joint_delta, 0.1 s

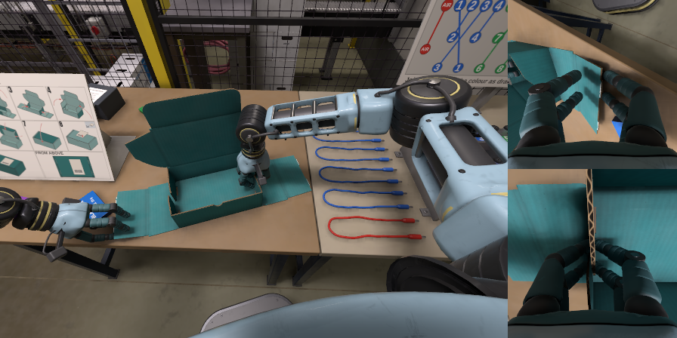R joints 85 33 -106 96 -97 72 154, 463 -118 17, 1 -1 -100, 0 100 -1, 0, tips 19 -5 130, 19 9 130, -19 4 130, -19 -10 131. L joints 75 75 -102 100 -57 53 95, 417 255 27, 0 -62 -79, 0 79 -62, 29, tips 19 23 131, 19 -23 131, -19 -23 131, -19 23 131. Torso joints 676. Base. Camera 118 -20 567, 56 -16 -81, -28 -96 0

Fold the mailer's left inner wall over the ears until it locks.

R487493495485498488492500t500507497i500489495m500489495r500516495 L501495500498498499505501t500500500i500499500m500500500r500500500 T499 B500500500
